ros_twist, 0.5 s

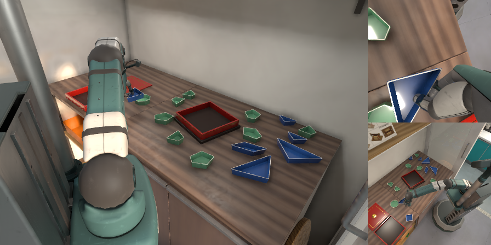R 179 713 109, 37 62 -69, -46 -52 -72, 0, tips 36 50 120, 21 49 122, 5 41 64. Base. Camera 97 -377 640, 27 79 -56, 95 -32 1

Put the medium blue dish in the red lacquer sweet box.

twist: {linear: {x: 0.217, y: -0.192, z: 0.002}, angular: {x: -0.06, y: 0.12, z: -1.09}}
gripper: {position: 0.000}
thumb: {thumb_x: 0.000, thumb_y: 0.000, thumb_z: 0.000}
index: {index_x: 0.000, index_y: 0.000, index_z: 0.000}
middle: {middle_x: 0.000, middle_y: 0.000, middle_z: 0.000}
cmd_vel: {linear: {x: 0.000, y: 0.000}, angular: {z: 0.000}}
